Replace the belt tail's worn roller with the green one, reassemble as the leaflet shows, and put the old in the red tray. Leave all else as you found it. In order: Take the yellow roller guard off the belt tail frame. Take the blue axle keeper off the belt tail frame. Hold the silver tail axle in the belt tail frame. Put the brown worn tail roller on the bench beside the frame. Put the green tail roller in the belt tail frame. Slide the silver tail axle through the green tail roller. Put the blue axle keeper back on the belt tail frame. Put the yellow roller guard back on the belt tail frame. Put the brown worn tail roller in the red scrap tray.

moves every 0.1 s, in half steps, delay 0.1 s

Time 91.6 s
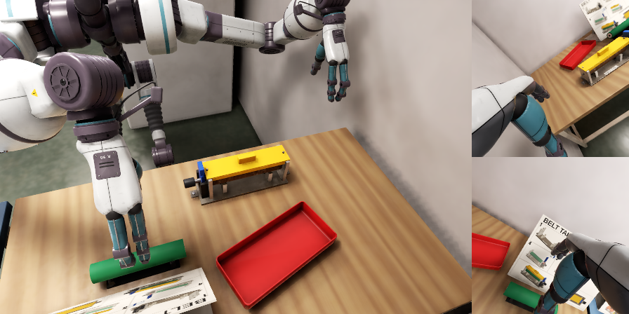C549 R457624319500600500524500403119t521486652i530630654m506630655e342608361 L574636448499600501476499597119t521513652i530370654m506370654e544653556

hold
B495500500
B484500500
B473500500
B472500500
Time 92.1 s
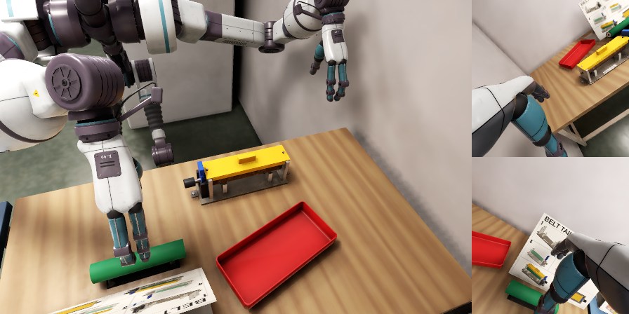C549 R456625322500600501524501403119t521486652i530630654m506630655e342608364 L573637450499600501476498597119t521513652i530370654m506370654e544653558

B483500500
hold
hold
hold
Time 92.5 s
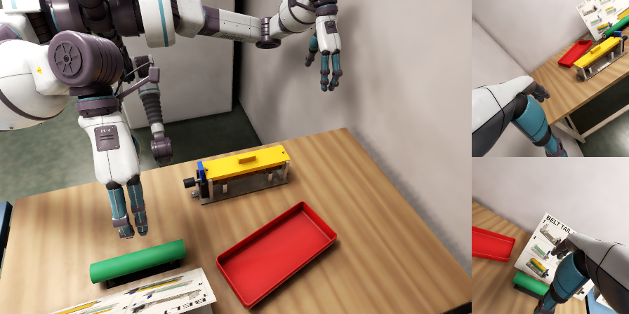C549 R454623330500600500524500403119t521486652i530630654m506630655e340608371 L571636459500600500476500597119t521514652i530370654m506370654e542653566

hold
hold
hold
hold
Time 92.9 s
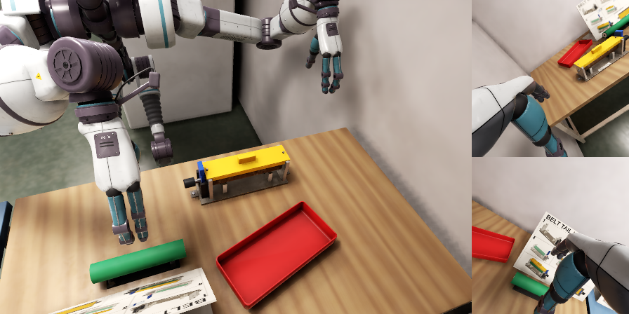C549 R454623329500600500524500403119t521486652i530630654m506630655e340608371 L571636458499600501476499597119t521514652i530370654m506370654e542653565

hold
hold
hold
hold
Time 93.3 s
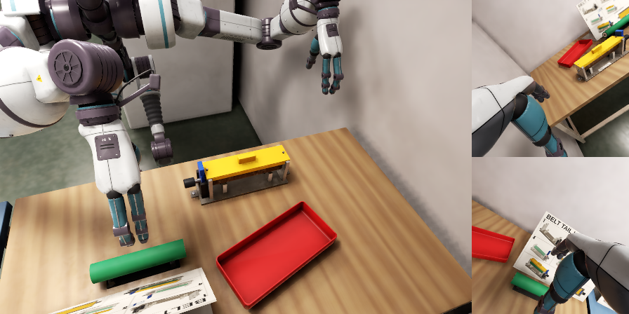C549 R454624328500600500524500403119t521486652i530630654m506630655e340608371 L571636457499600501476499597119t521514652i530370654m506370654e542653565

Ri498500500m500485500
Ri495500500m500452488
Ri493500499m502432459
Ri494500499m503446442
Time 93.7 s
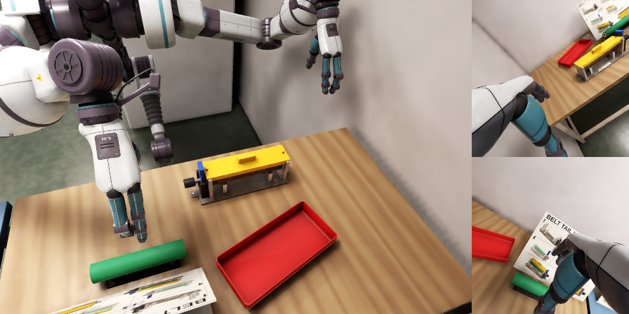C549 R454624329500600500524500403097t521486652i525629653m506579639e340608371 L572636457499600501476499597119t521514652i530370654m506370654e542653565

Rm503475455
Rm501494479
Rm500499494
hold
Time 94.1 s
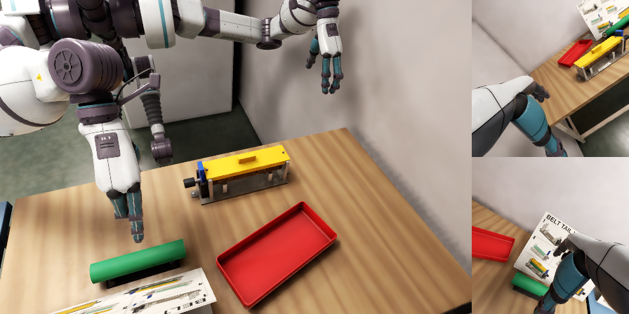C549 R454624329500600500524500403085t521486652i522629653m509554594e340608371 L571636457499600501476499597119t521514652i530370654m506370654e542653565

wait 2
Rt500501500i500492502 L492502491t500499500i500501500m500501500
Rt500505501i500488502 L483502480t500496501i500504501m500505500
Rt500508501i500487501 L468504461t500492501i500507501m500508500
Rt500509501i500489500 L452506445500498500500t500490501i500509501m500510500
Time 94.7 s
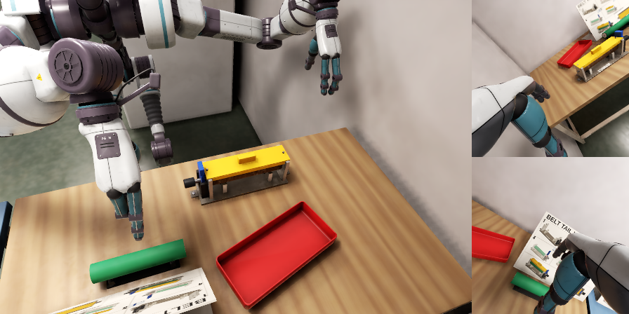C549 R454624329500600500524500403079t522488652i522622654m508555593e340608371 L570636455499600501476499597119t521512652i530372654m506372654e542653565

Rt500510500i500490500 L438506430t500490500i500510500m500511500
Rt500510500i500490500 L433508421t500490500i500510500m500511500
Rt500511500i500489500 L431508418t500490500i500510500m500511500
Rt500511500i500494500 L429508419497498499500t500489500i500510500m500510500
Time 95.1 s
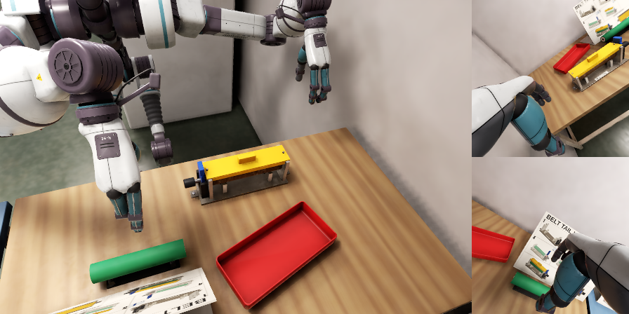C549 R454624329500600500524500403059t522501653i522607654m508555593e340608371 L558638441500600501475499597093t522499653i530385655m506385654e547646560

Rt500511500i500495500 L429508419t500489500i500510500m500510500
Rt499500500i500499500 L428508417498498501500t500489500i500510500m500511500
Rt500507500i500490500m500500498 L428508417t500490500i500511500m500511500
Rt500501500i500499500m500500499 L428508417t500491500i500511500m500511500
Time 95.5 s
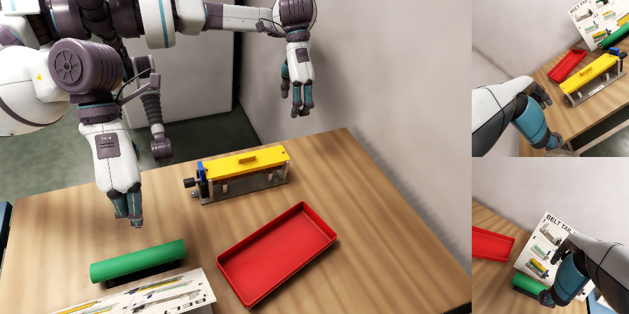C549 R454624329500600500524500403045t521512653i522600654m508555593e340608371 L544640424500600501473499596067t522486653i530398655m506399655e553632552

Rt500505500i499500500m500500501 L428508417496498500500t500491500i500506500m500505500
Rt500503500m500500501 L428508417t500493500i500505500m500505500
Ri500501500 L428508417t500498500i500504500m500504500
L429508419498498501500t500502500i500502500m500501500e505400414
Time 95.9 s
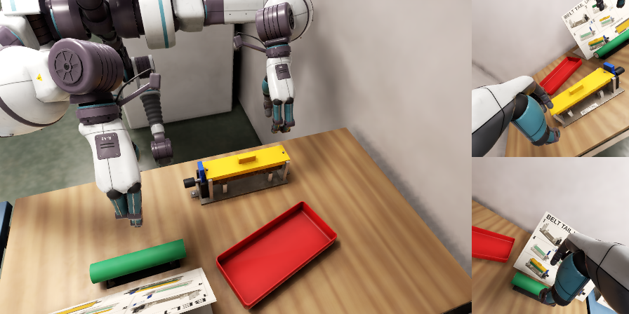C549 R454624329500600500524500403040t521516653i521598654m508554593e340608371 L529641406500600501472499596046t522475653i530409655m506408654e558612538

L433508421t500495499i500505499m500502499
L439508427t500499500i500501500m500501500
L453504444t500498500i500502500m500501500
L469502463i500498500
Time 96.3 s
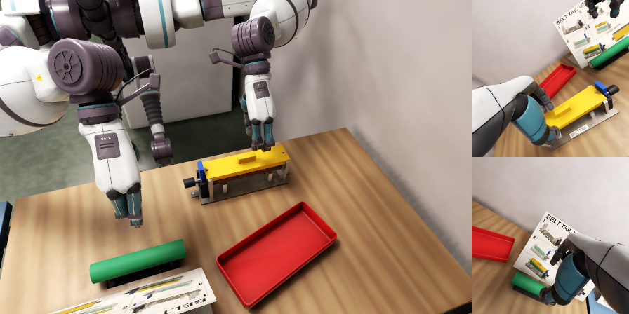C549 R454624329500600500524500403039t521517653i522598655m508554593e340608371 L515643390500600501471499596039t522472653i530413654m506412654e558592519

L484502481i500499500
L493500492
hold
hold
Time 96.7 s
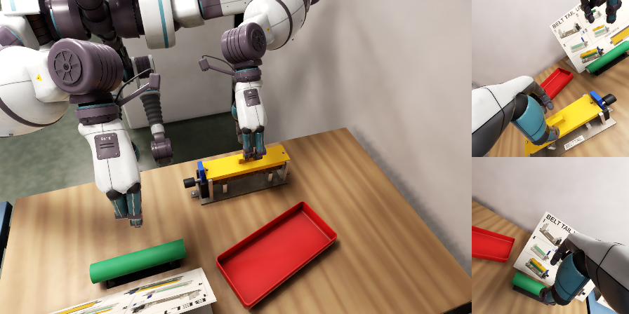C549 R454624329500600500524500403039t521517653i522598655m508554593e340608371 L510644385500600500471500596040t522473653i530412655m506412654e557586513

hold
hold
hold
L502508499500498500500t500497500i500504500m500503500
L503516498t500495500i500506500m500505500
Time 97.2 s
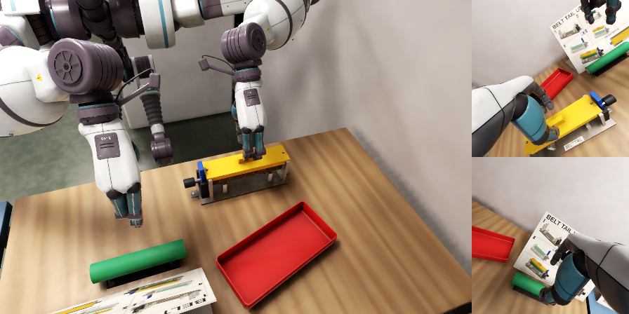C549 R454624329500600500524500403039t521517653i522598655m508554593e340608371 L510644385500600500471500596040t522473653i530412655m506412654e557586513

L502530496
L502538496t500496500i500506500m500505500
L502534499t500496500i500506500m500505500
L502522499i500506500m500505500
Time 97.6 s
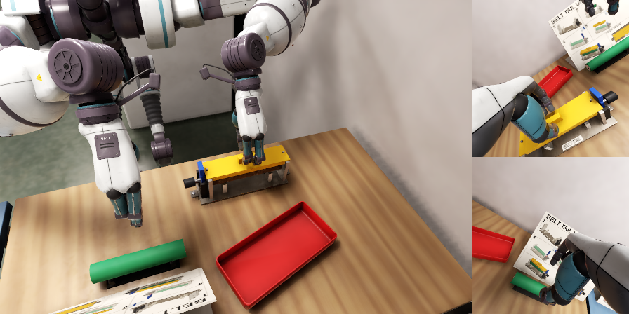C549 R454624329500600500524500403039t521517653i522598655m508554593e340608371 L511650384500600500470500595028t522467653i530419655m506418654e557587512

L500512500t500496500i500506500m500505500
L500506500t499496500i500506500m500505500
Lt499496500i500506500m500505500
Lt500496500i500501499m500505500
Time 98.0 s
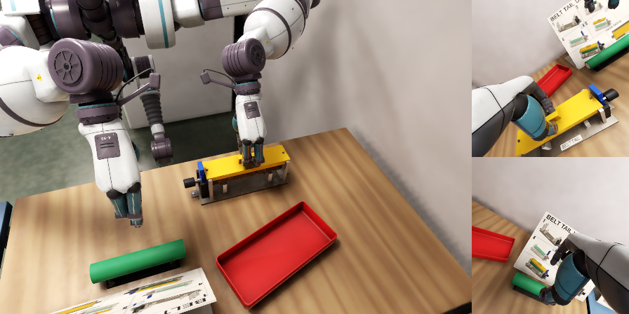C549 R454624329500600500524500403039t521517653i522598655m508554593e340608371 L511652384500600500470500595017t521462653i530426655m506425654e557588512

Lt500495500i500500499m500505500
Lt500495500m499500500
Lt500498500m500499500
Lt501491497i500507498m500505498
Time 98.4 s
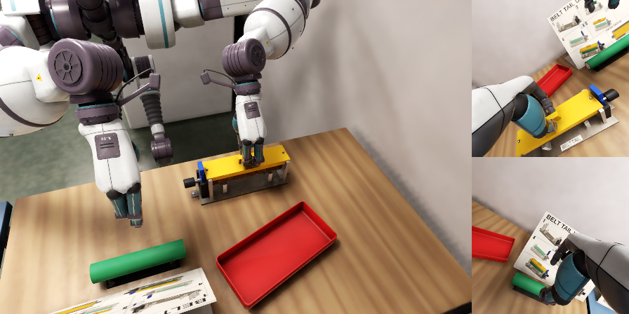C549 R454624329500600500524500403039t521517653i522598655m508554593e340608371 L511652384500600500470500595012t521458654i530426655m505426655e557588512

Lt502480493i500515495m501510496
Lt503472488i499520492m501513494
Lt503473489
L498492501t503473489m500512495
L501484502
L501474502
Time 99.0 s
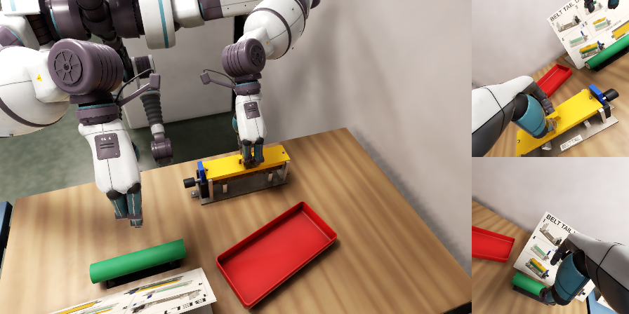C549 R454624328500600500524500403039t521517653i522598655m508554593e340608371 L511652384500600500470500595008t521456653i528428654m505428654e557588512

L501470502
L505456504
L515446510e502504520
L539454523
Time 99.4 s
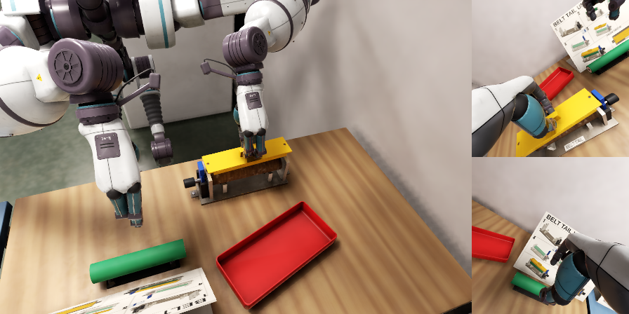C549 R454624329500600500524500403039t521517653i522598655m508554593e340608371 L512643385500600500470500595008t521456653i528428654m505428654e557587514

R501500502 L564472539
R506504510 L583492551
R512508521 L594502558
R522516538500498500500 L598508561
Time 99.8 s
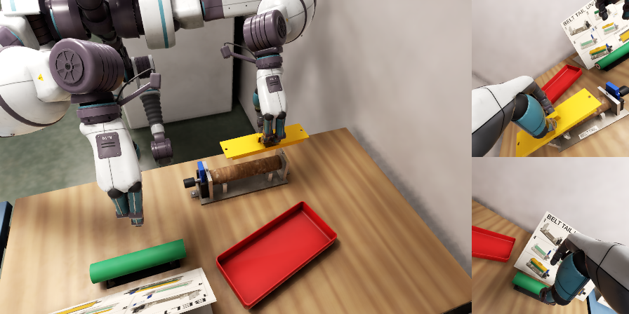C549 R455625330500600500524500403039t521517653i522598654m508554593e340609371 L526639393500600500470500595008t521456653i528428654m505429654e559595525

R532524555 L597508559
R541532571500496500500 L597506559
R546534579e533514501 L599506558
R547536584501498502500e536506502 L597510559e485568550
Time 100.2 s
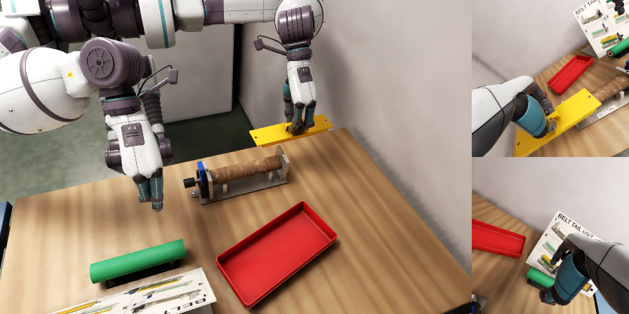C549 R462630342500600500526500404039t521517653i522598654m508554593e344612371 L546641406500600499470500596008t521456653i528428654m505429654e558614540

R548534586500496500500e532482502 L594518558
R548536586e533460504 L587540554
R547534584502496499500e531458505 L572564544t502473490i501519493
R545534580503496501500e538482506 L548588527
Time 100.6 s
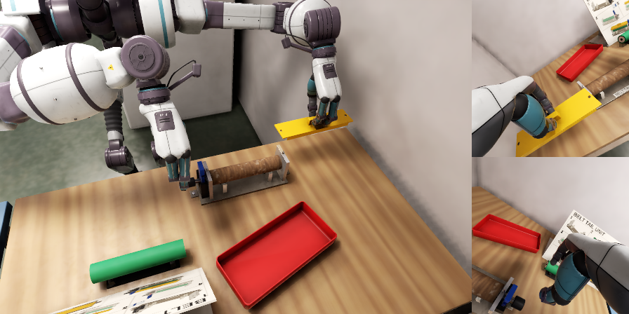C549 R472638360500600499528499404039t521517653i522598654m508554593e351609371 L565647418499600500470500596008t521456653i528428654m505429654e554629550

R539532570 L524602514
R530524552500498500500 L508594502
R519514533500498500500 L502576499
R508506518 L497552499
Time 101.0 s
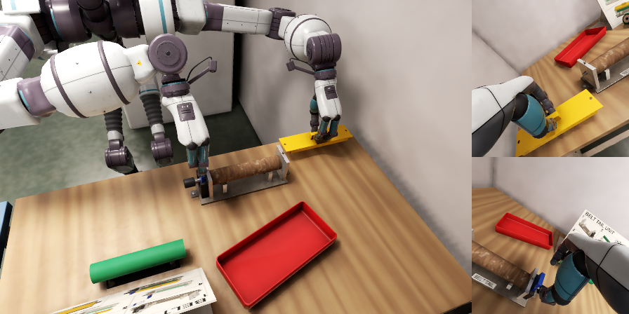C549 R479643374500600499530499405039t521517653i522598654m508554593e359608373 L570667421500600500470500596008t521457653i530429654m505429655e551637556

R503504510 L497532499
L500514500
L500506500
hold
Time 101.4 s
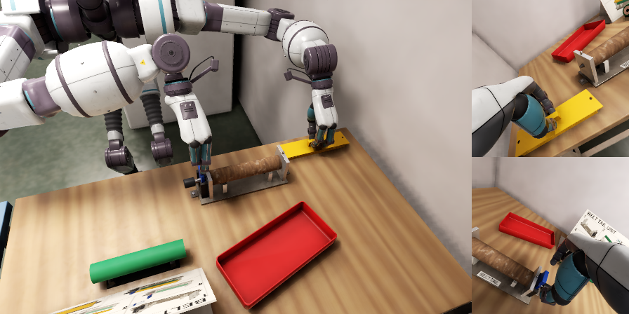C549 R480644375500600500530500405039t521517653i522598654m508554593e361608373 L570673421500600500470500595008t521457653i530429654m505429655e550639558

hold
hold
R501512497t500503500i500497500 L500500500t501486496i500509497m501506498
R502526496t500507500i500493500 Lt501500500i500501500m500501500
R502538496t500510500i501490500 Lt500501500i500499500m500499500
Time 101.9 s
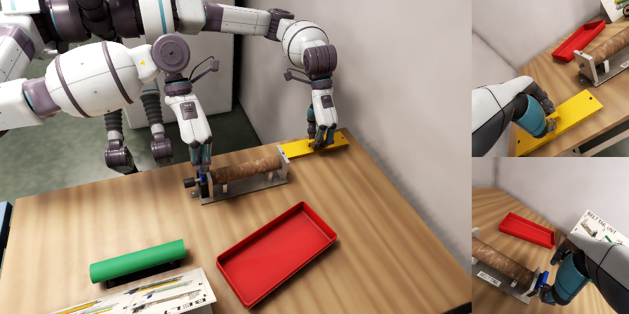C549 R480645375500600500530500405038t521518653i522598655m508554593e361609373 L570673421500600500470500595008t521457653i530429654m505428655e549640558

R501540497t500511500i501489500e495518499
R499528498t500510500i501489500 Lt500500499i500499499m500499499
R500512500t500510500i501489500 Li500499500m500499500
Rt500510500i501490500 Lt500504500i500495500m500494500
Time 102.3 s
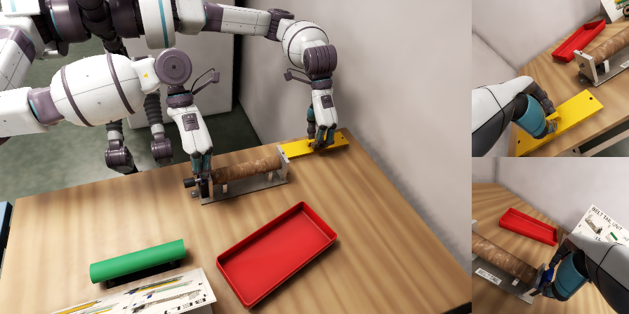C549 R480652375500600500530500405019t521530653i523585655m508554593e360612373 L570673421500600500470500595012t521460653i530427654m505427655e549640558

Rt500502499i500496499 Lt500508500i500491500m500491500
Rt501512496i502486495m500500497 Lt500511500i500489500m500489500
Rt502523492i504475491m500499496 Li500491500m500491500
Rt503526491i505473490
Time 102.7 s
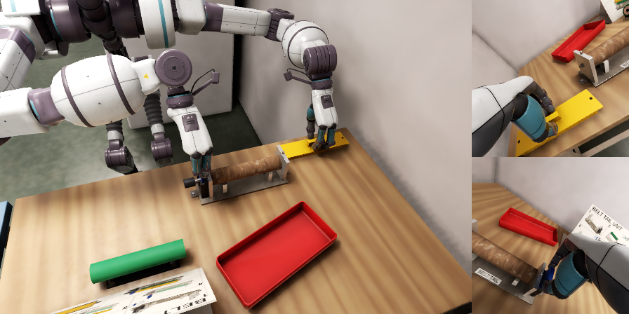C549 R480652375500600500530500405014t521534653i523581655m508555592e360613373 L570673421500600500470500595028t521467653i530418654m505418655e549640558

Rt503527491i505472490m500500496
Rm500500496
Rm500500496 Lm501500500
Rm500500496
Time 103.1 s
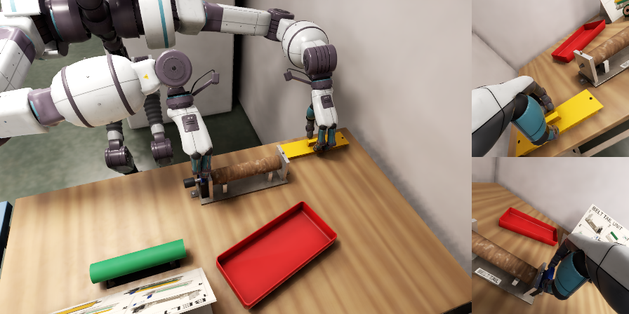C549 R480653375500600500530500405012t522535653i524581654m509554587e360613373 L570673421500600500470500595038t521471653i530413654m505413655e549640558

hold
Rm500500496
hold
Rm500501497
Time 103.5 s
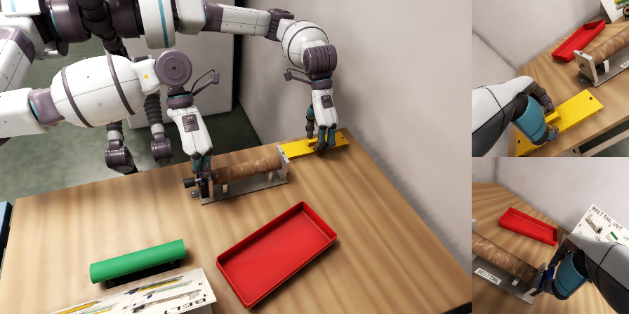C549 R480653375500600500530500405012t522535653i524581654m509554582e360613373 L570673421500600500470500595038t521471653i530413654m506413655e549640558

R500494500
R500488500
R501482502
R499476503
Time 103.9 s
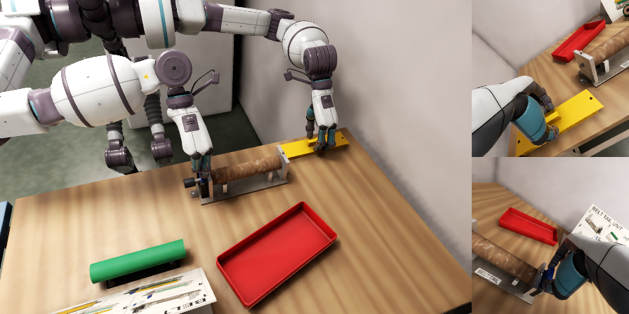C549 R480652375500600500530500405012t522535653i524581654m509555579e360613373 L570674421500600500470500595038t521471653i530413654m506413655e549640558

R498474501
R499466498
R501450497e501468502
R500440493
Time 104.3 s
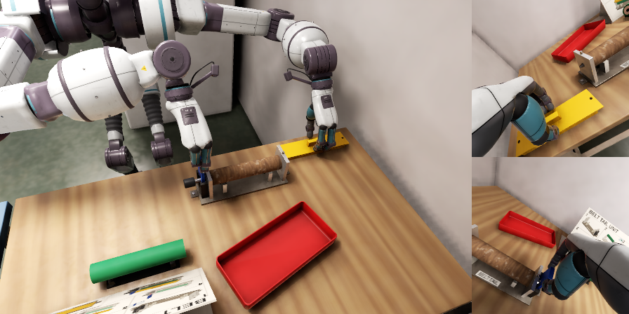C549 R480646375500600500530500405012t522535653i524581654m509555579e361610373 L570673421500600500470500595038t521471653i530413654m506413655e549640558

R500450477
R501478458
R501510434
R501536418e484518496
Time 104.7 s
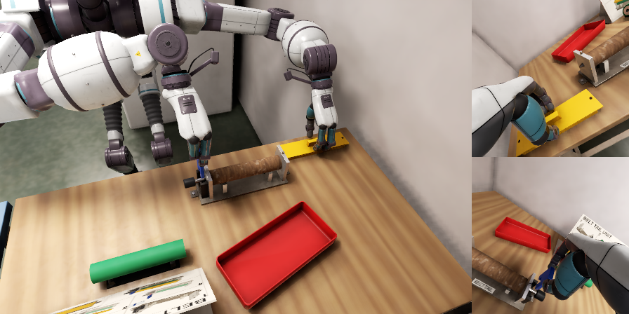C549 R480637370500600500530500405012t521535653i524581654m509555579e361604373 L570673421500600500470500595038t521471653i530413654m506413655e549639558

R501556414e481526495
R500564421
R501574439
R501576458
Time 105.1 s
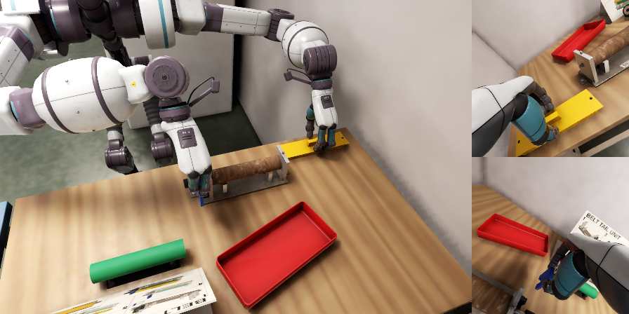C549 R481649352499600500530501405012t521535653i524581654m509555579e358612372 L570673421500600500470500595038t521471653i530413654m506413655e549640558

R500564479e490532499
R499544491
R500522500
R501512502
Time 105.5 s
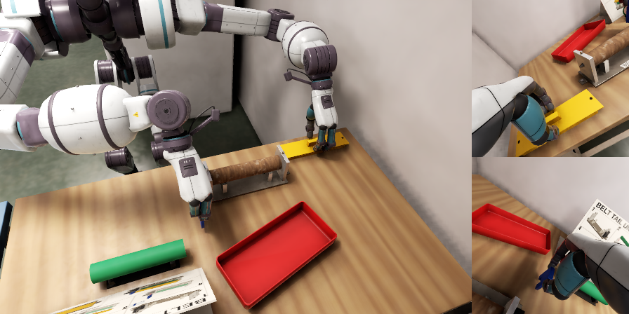C549 R481660347500600500530500405012t521535653i524581654m509555579e357616372 L570673421500600500470500595038t521471653i530413654m506413655e550640558

R500504500
hold
Rt504526492m500501499
hold
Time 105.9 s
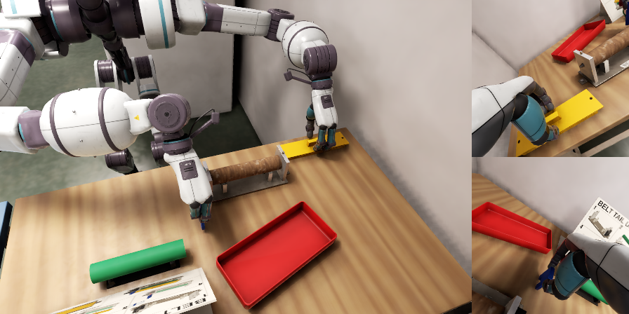C549 R481661347500600500530500405012t521535653i524581654m509555579e357618372 L570673421500600500470500595038t521471653i530413654m506413655e549640558

Rt504524493i503474492
R500504500t503519495i502479494
R500510500t503515496i503483495
R500512500t502513497i502486496
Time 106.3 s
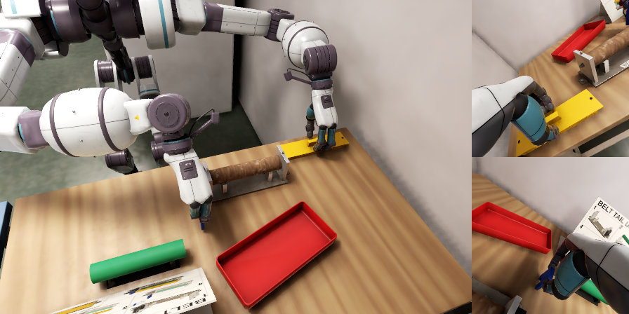C549 R481661347500600500530500405013t522534653i523580655m509556578e357618372 L570673421500600500470500595038t521471653i530413654m506413655e549640558

R501512502t502511498i502488497
R501512502t501510498i501490497
R500500500t501509498i501491498
hold
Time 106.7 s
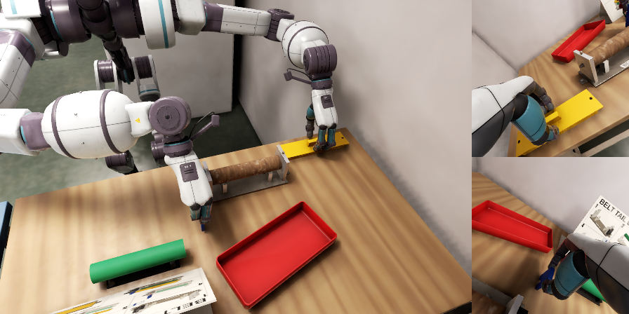C549 R481663347500600500530500405014t523534653i523581655m509556578e357619372 L570673421500600500470500595038t521471653i530413654m506413655e550640558

R500500500
hold
hold
hold
Rt501507498i501492498 L500490500t500502501i500497501m500498500
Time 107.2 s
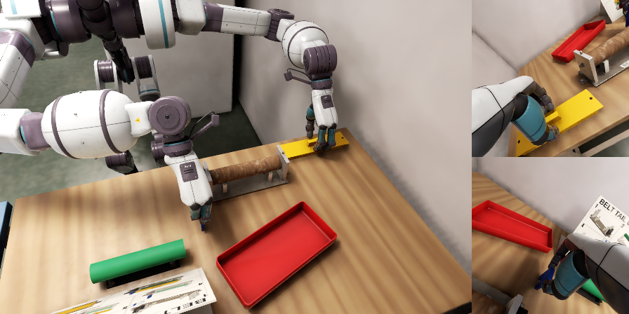C549 R481663347500600500530500405015t523533653i523581655m509556578e357619372 L570673421500600500470500595038t521471653i530413654m506413655e549640558

R500498500t500503499i500497499 L497474499t500505501i500494501m500494500
Rt500499500i500501500 L493452495t500508500i500491500m500491500
L482436489t500510500i500490500m500490500
Rt500499500i500501500 L464428477t500511500i500489500m500490500
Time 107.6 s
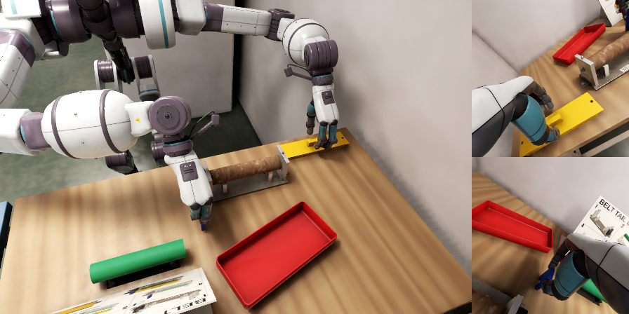C549 R481663347500600500530500405016t522532653i523582655m509556578e357619372 L569668421500600500470500595048t521476654i530407655m506407655e550639557

R500496500i500501500 L444430468t500512500i500489500m500489500
R500486500t500497500i499502500 L426446457t500512500i500489500m500489500
R498472501499500498500t500494500i499506500m500499503 L417464449t500510500i500491500m500491500
R495454503502500492500t500491500i499509500m500500507 L412476445
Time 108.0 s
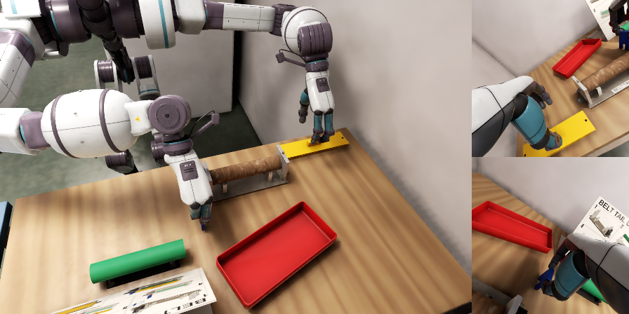C549 R481662347500600500530500405019t522531653i523584655m509556578e357618372 L559654414500600500470500595077t521490653i530393655m506393655e554630550

R491444508504500484500t499490500i499511500m500500507 L410478446
R483454519508500474500i499508500m500500507e448506494 L409480447
R475476533511500468500m500499506 L409480447
R469500541513500462500m500499506 L410482446
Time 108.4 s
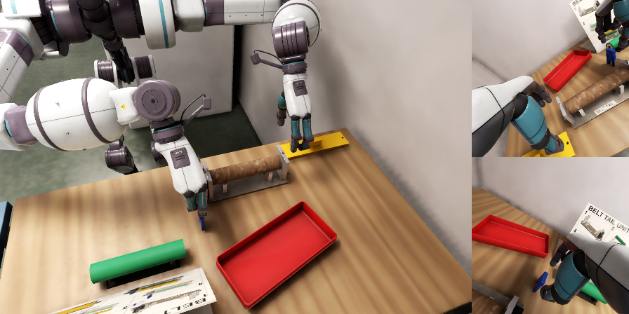C549 R480652350511599503530499405035t521520653i521595655m509556586e351617371 L540649402500600500470500595088t521497654i530388655m506388655e558613538

R466514545513500462500 L412482445
R465522548513500462500 L413490446e497418428
R468524549513498462500m500500501 L417500449e494432427
R470526548513498462500 L433526460
